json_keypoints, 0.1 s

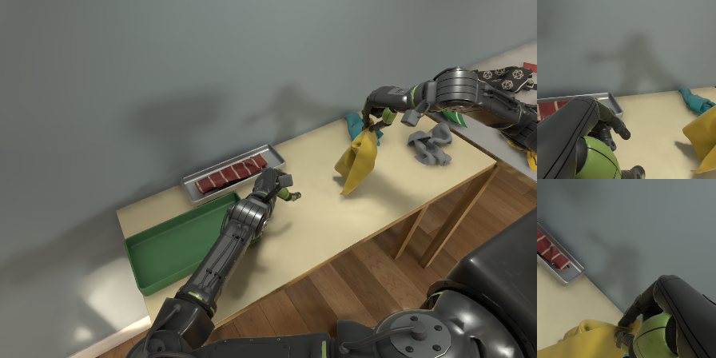R 484 -139 1012, 25 -1 -97, 95 20 24, 0, tips 16 40 123, 16 55 125, 7 45 63, -10 43 56, -22 42 51. L 496 81 899, -1 -76 -65, -99 11 -12, 22, tips 15 -21 124, 15 -72 125, 6 -43 74, -10 -40 66, -21 -39 59. Base. Camera 53 390 1515, 59 -32 -74, -50 -87 -2
{"right": {"points": [454.0, -138.7, 1128.2, 474.5, -141.3, 1009.6, 493.5, -137.2, 1014.5], "thumb": [15.6, 39.7, 123.0], "index": [16.3, 54.9, 124.6], "middle": [6.6, 44.8, 62.9], "ring": [-10.4, 43.3, 55.5], "little": [-22.0, 42.1, 50.5]}, "left": {"points": [496.5, 172.2, 976.2, 475.1, 83.1, 896.0, 516.2, 78.3, 901.1], "thumb": [15.1, -21.3, 124.0], "index": [15.4, -72.3, 125.1], "middle": [6.4, -43.5, 73.9], "ring": [-9.8, -40.2, 65.9], "little": [-20.9, -38.9, 59.4]}, "base": [0.0, 0.0, 0.000]}

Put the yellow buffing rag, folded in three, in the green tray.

{"right": {"points": [453.5, -139.0, 1129.6, 474.5, -141.8, 1011.0, 493.4, -137.7, 1016.0], "thumb": [15.7, 47.0, 120.6], "index": [17.4, 47.7, 121.5], "middle": [6.5, 44.6, 63.0], "ring": [-10.6, 43.6, 55.4], "little": [-21.3, 41.3, 51.2]}, "left": {"points": [495.8, 170.7, 974.6, 473.1, 80.6, 895.4, 517.0, 75.8, 900.8], "thumb": [15.1, -19.3, 124.0], "index": [15.4, -74.3, 125.1], "middle": [6.3, -43.5, 74.0], "ring": [-9.9, -40.3, 66.1], "little": [-20.5, -38.7, 59.6]}, "base": [0.0, 0.1, 0.000]}
